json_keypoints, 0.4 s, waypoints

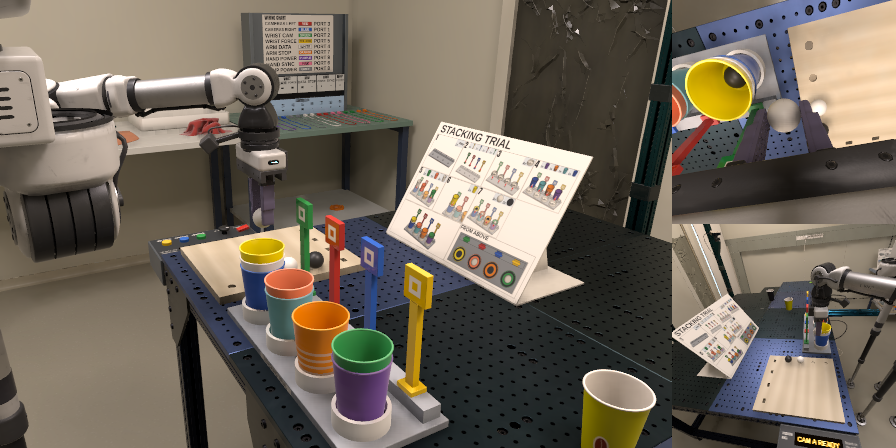R 558 186 171, 0 0 -100, -1 100 0, 35. Base. Camera 214 -676 492, 47 81 -35, 87 -49 1
{"arm": {"points": [557.3, 186.1, 290.9, 557.7, 158.9, 170.9, 557.3, 213.5, 170.9]}, "base": [0.0, 0.0, 0.000]}

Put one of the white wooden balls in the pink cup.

{"arm": {"points": [542.5, 98.6, 312.1, 542.5, 72.9, 192.2, 542.1, 123.4, 192.1]}, "base": [-0.1, 0.2, 0.000]}
